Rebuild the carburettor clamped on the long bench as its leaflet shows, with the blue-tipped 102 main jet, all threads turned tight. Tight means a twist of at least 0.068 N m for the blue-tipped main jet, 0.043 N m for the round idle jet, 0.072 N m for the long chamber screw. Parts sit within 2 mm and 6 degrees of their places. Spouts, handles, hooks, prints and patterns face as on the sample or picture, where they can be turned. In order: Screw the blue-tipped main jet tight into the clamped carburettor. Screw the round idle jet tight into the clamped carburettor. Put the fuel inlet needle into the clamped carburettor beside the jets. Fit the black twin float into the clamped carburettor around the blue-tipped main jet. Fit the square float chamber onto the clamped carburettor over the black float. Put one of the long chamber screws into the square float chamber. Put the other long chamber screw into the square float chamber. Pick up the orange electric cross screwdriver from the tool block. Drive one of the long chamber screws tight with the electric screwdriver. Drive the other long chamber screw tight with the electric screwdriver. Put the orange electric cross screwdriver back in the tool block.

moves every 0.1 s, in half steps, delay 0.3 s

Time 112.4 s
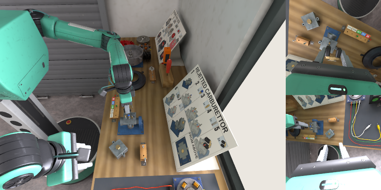C548 R460616292525591533524527407039e363574231 L482648363500600501475499597051e455609451

L498514501
L497502503500502500500
hold
L498498501
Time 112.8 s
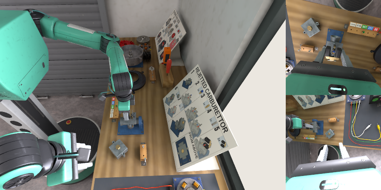C548 R460616292525591533524527407039e363574231 L482654358501600500496500600051e455610446

L500500503
L501506504
L505514506
L505522506e496514495
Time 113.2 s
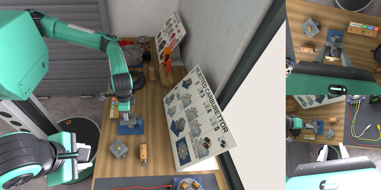C548 R460616292526591533524527407039e363574231 L482654358500600500497500600051e455610446

L502524506e495518494
L500518503
L500510503
L497508503502500499500
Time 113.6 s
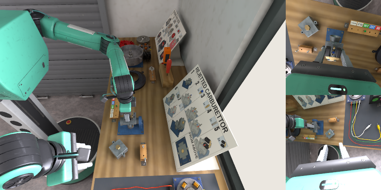C548 R460616292526591533524527407039e363574231 L483658358500600500496500600051e454611446

L497506503
L498502501500500500500
hold
hold
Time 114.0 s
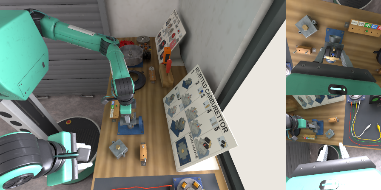C548 R460616292525591533524527407039e363574231 L483661359501600501496499600051e454613446

hold
L497498503500500500508
hold
hold
hold
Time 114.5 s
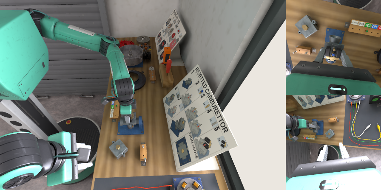C548 R460616292525591533524527407039e363574231 L483661358500600501496499600051e454614446

hold
hold
hold
hold
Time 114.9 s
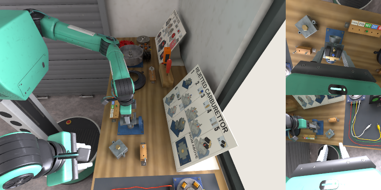C548 R460616292525591533524527407039e363574231 L483661358500600501497499600059e454614446

hold
hold
hold
hold
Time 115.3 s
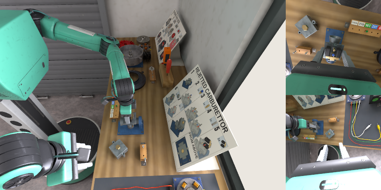C548 R460616292525591533524527407039e363574231 L483661359500600501496499600059e454614446

hold
hold
R499506508497498497500 L500488503
R503520516498496494500 L500476503
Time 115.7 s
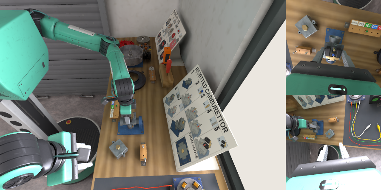C548 R460616292525591533524527407039e363574231 L483661359500600501496499600059e454614446

R507538525498492488500 L497466505
R510556535496488483500e512498503 L493462513
R514570546495484478500 L485460533
R517578553496482475500 L478464556
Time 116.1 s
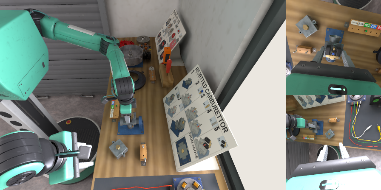C548 R460619294527591533526526407039e364574231 L484659359500600501496499600059e454613446

R517584556498482476500 L470466575
R515584557498482476497e537524504 L465466587e503476587
R515584554500482474500 L461468593e500470595
R515584554502482473500 L461470595e492478596
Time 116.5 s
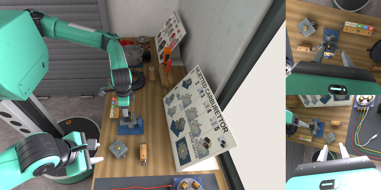C548 R464633302536587534540519410039e367574232 L481651365501600501496499600059e455610453

R518582555502480473500 L460474594e490464596
R517582556502482473500 L461472595e484462595
R513574551502484478500 L461472595e477472590
R509564544503486482500 L461472595e470486588
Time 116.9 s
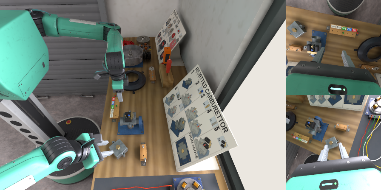C548 R467650312545580539552512416036e376579233 L474646381501600501496499600059e454605473

R507546531503490485500 L461472595
R503528520502494490500 L461472593
R500510510501496494500 L464476586
L469478573
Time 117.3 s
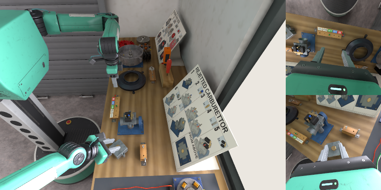C548 R470666324552571547564503424036e386586236 L466640401501600501496499600059e449599493

R498498501 L479484553
L486490534
hold
L495498504
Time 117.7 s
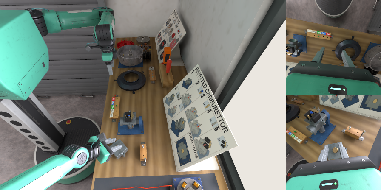C548 R471672327555567551568500427036e388591237 L457634421501600501496500600059e441597510

hold
L498498501
R498500501
R498506501
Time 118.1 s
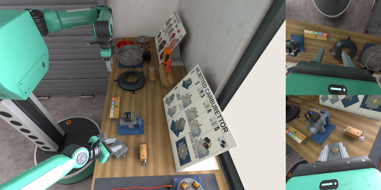C548 R471672327555567550568500427036e388591237 L455633425500600501496499600059e438596514

R500512500
R500520500
R500526500
R498524501
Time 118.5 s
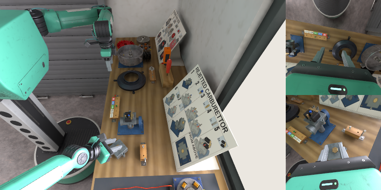C548 R471673327555567550568500427036e388591237 L456633425500600501496499600059e438596514

R498516501
R498508501
hold
hold
